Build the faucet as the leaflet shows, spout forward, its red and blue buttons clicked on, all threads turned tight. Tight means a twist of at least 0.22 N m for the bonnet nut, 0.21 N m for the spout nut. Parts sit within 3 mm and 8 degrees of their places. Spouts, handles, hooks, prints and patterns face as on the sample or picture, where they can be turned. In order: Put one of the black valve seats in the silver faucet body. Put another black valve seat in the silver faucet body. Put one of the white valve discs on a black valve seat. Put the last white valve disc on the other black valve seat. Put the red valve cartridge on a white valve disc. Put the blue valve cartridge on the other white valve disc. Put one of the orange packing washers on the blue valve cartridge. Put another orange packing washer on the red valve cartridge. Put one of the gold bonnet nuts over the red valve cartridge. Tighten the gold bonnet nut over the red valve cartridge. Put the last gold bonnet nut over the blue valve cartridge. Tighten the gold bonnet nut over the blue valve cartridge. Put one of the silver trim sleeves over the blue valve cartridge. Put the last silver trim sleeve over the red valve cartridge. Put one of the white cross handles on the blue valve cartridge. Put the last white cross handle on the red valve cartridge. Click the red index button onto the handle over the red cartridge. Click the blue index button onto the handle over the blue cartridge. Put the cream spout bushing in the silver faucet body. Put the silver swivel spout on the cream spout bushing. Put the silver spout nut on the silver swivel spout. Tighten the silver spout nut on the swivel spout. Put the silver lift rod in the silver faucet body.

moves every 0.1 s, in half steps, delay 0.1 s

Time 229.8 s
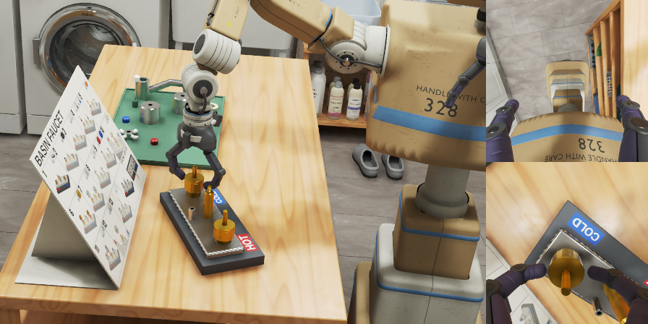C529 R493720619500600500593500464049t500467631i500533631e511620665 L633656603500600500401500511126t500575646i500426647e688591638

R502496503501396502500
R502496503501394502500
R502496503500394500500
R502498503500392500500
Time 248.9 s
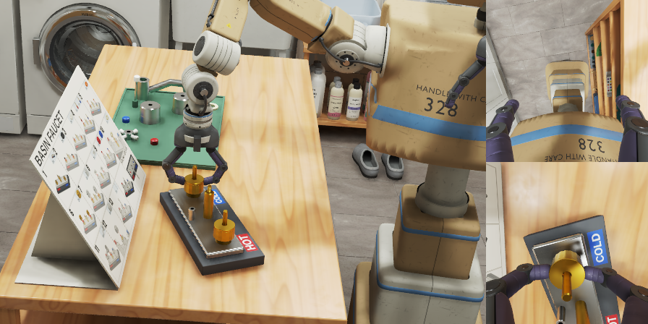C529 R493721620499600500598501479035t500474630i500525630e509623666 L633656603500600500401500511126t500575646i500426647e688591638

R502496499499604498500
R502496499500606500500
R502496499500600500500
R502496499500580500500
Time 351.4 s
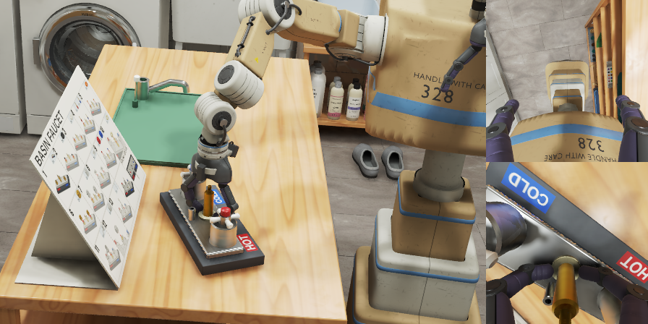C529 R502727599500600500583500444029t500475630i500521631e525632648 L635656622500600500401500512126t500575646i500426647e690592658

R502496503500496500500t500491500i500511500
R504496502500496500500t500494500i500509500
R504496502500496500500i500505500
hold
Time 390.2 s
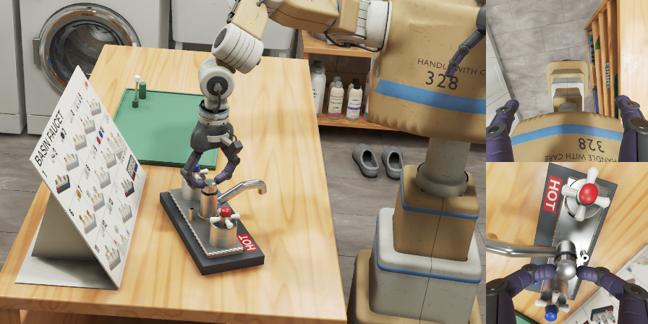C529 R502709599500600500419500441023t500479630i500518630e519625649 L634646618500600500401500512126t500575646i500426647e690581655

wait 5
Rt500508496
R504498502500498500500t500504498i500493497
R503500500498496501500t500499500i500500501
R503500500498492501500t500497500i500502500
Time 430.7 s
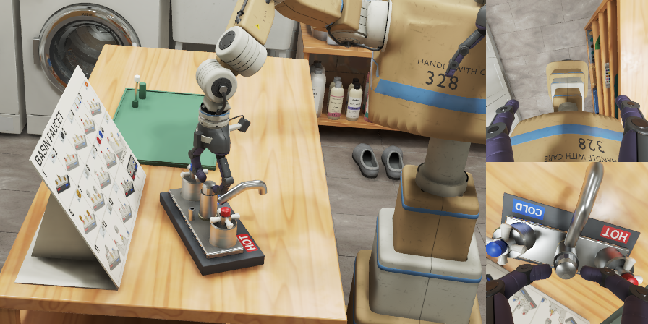C529 R502710598500600500559500420035t500474630i500525630e523618648 L635646618500600500401500512126t500575646i500426647e690581655

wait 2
R502478509
R498462517
R485462546500498500500
R474472575
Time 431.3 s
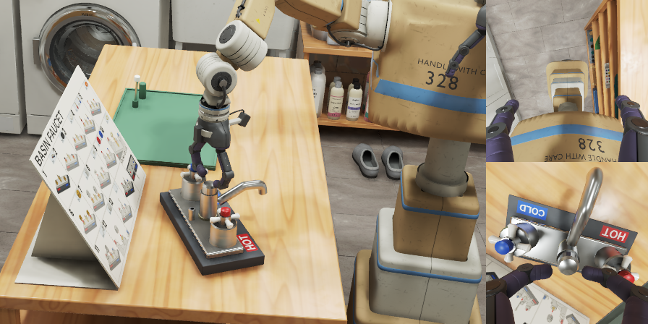C529 R501705601500600500560500420034t500474630i500525630e522614653 L635646618500600500401500512126t500575646i500426647e690581655

R466484594500498500500
R463490601
R463492601501498502500
R465492599501498502500
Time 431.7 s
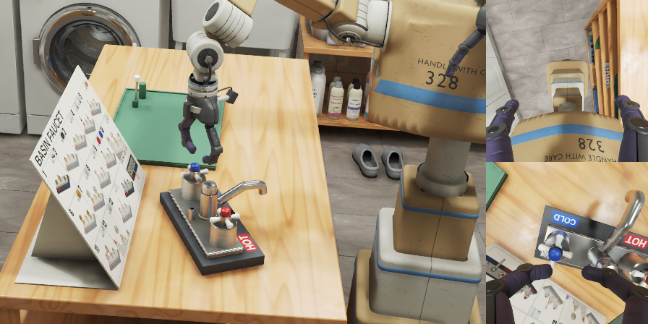C529 R492702623500600499561499421034t500474630i500525630e514612672 L634646618500600500401500512126t500575646i500426647e690581655

R464492602501498502500
R465494599503498500500
R464494598503498500500
R463494601501498502500
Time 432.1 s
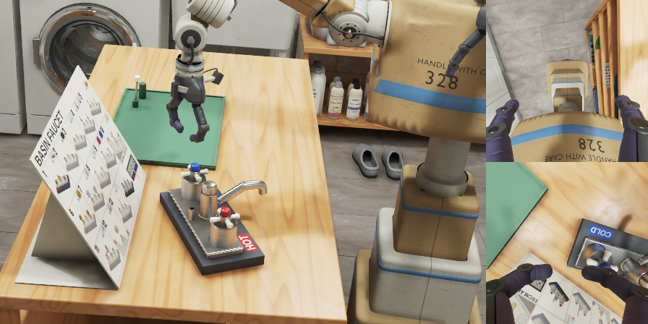C529 R485702641500600499562499422034t500474630i500525630e510614690 L635646618500600500401500512126t500575646i500426647e690581655

R464496602501498502500
R464496602
R462496602503498500500
R462498602e515488536
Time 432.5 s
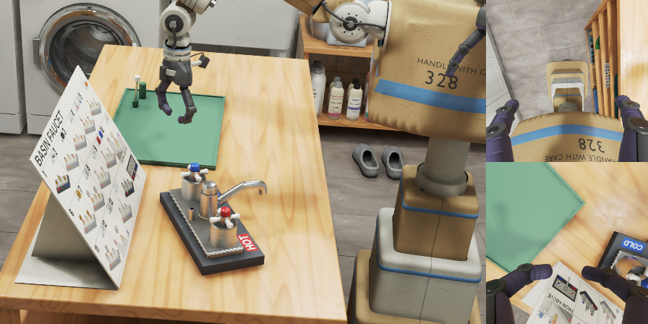C529 R477702662500600499564499423034t500474630i500525630e511614704 L635646618500600500401500512126t500575646i500426647e690581655

R462498602501498502500
R463498601501498502500
R465500597501498502500
R463502601501498502500
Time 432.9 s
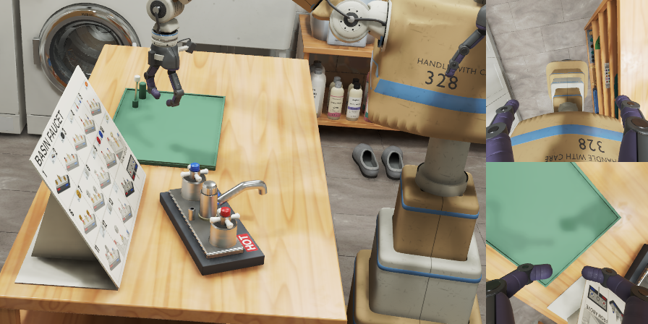C529 R467702686500600499565499424034t500474630i500525630e514612711 L635646618500600500401500512126t500575646i500426647e690581655

R465504599501498502500
R465504597501498502500
R464504598501498502500
R464506598501498502500
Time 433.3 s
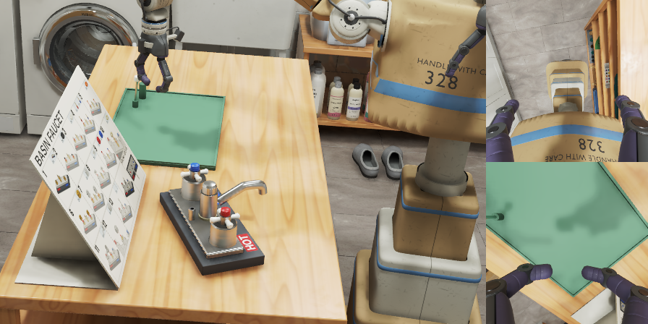C529 R460704705500600499566499425034t500474630i500525630e514615714 L635646618500600500401500512126t500575646i500426647e690581655

R464506598501498502500
R465508599501498502500
R465508597501498502500
R467508593
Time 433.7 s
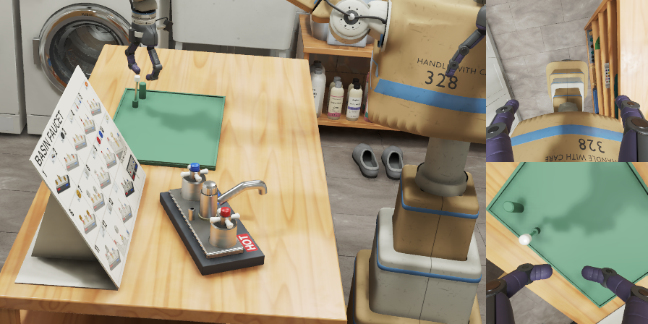C529 R452706725500600499567499426034t500474630i500525630e509625713 L635646618500600500401500512126t500575646i500426647e690581654

R474504572501498502500
R483500548
R493498523
R500498507
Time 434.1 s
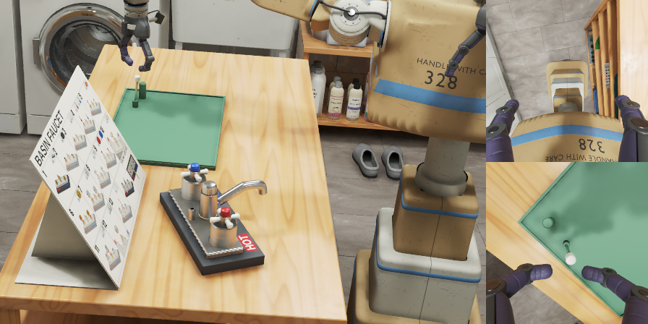C529 R446707739500600499568499427034t500474630i500525630e506638713 L634646618500600500401500512126t500575646i500426647e691581654

R506498501501500502500
hold
R506496501
hold
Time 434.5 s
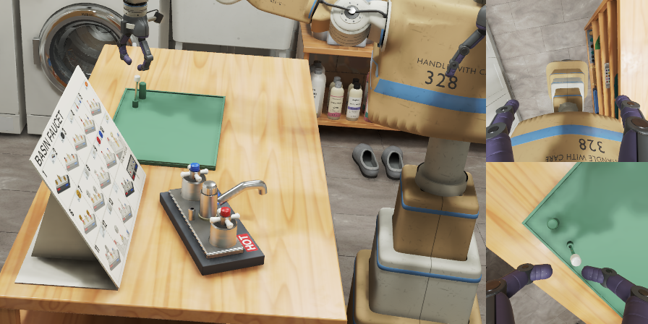C529 R446707739500600500568500427034t500474630i500525630e506638714 L635646618500600500401500512126t500575646i500426647e690581654

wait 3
R507496500
R509496498
hold
R506496498
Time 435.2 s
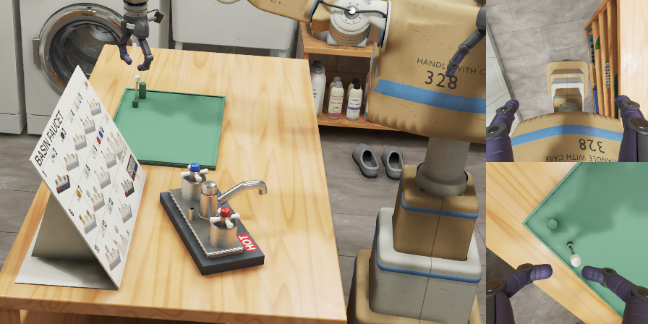C529 R446707739500600500568500427034t500474630i500525630e506637713 L635646618500600500401500512126t500575646i500426647e690581654

hold
hold
B497500500
B486498500
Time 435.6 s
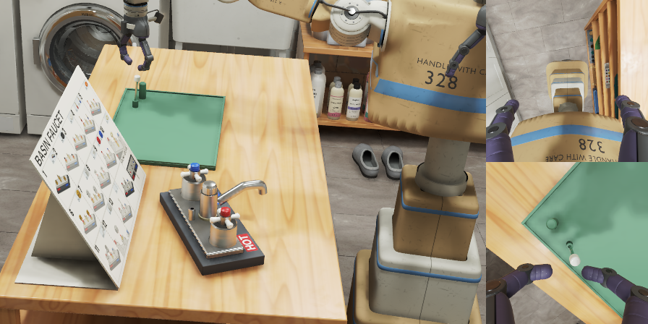C529 R446707739500600500568500427034t500474630i500525630e506637714 L635646618500600500401500512126t500575646i500426647e691581655

B471495500
B457493501
B449493501
B447492500
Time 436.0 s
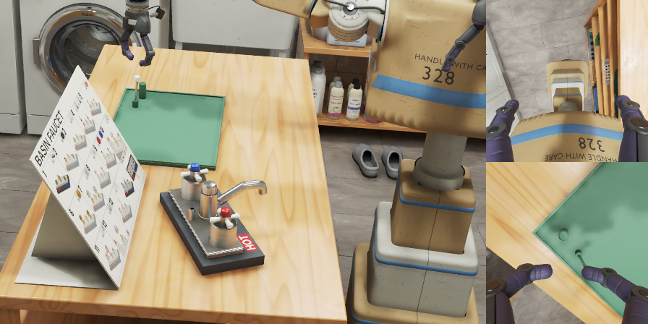C529 R446708756500600499568500427034t500474630i500525630e506637731 L634645636500600500401500512126t500575646i500426647e690581672

R505496496 B452493500
B464495500
B478497500
hold
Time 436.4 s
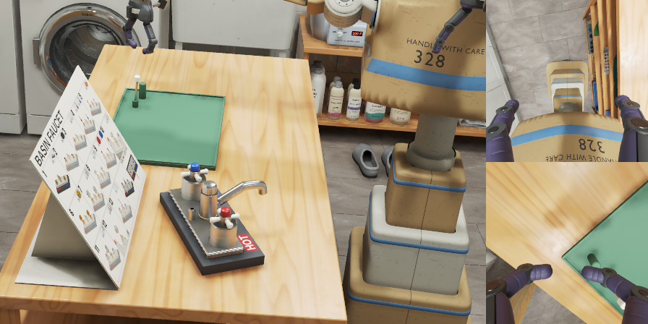C529 R445708773500600499568499427034t500474630i500525630e505637746 L634645652500600499401500512126t500575646i500426647e690581688

hold
hold
hold
hold
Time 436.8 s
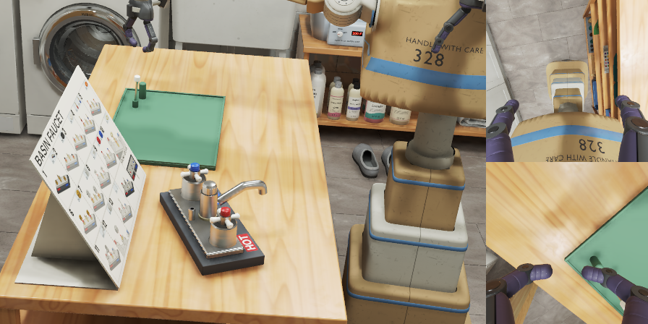C529 R445707772500600500568500427034t500474630i500525630e505637747 L634646651500600500401500512126t500575646i500426647e690581688

hold
hold
hold
R504486485
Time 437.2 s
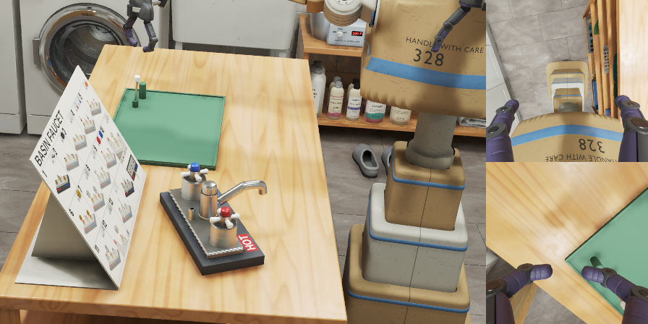C529 R445708772500600500568500427034t500474630i500525630e505637747 L634646651500600500401500512126t500575646i500426647e690581688

R501472472
R499456456
R498446441
R494440429
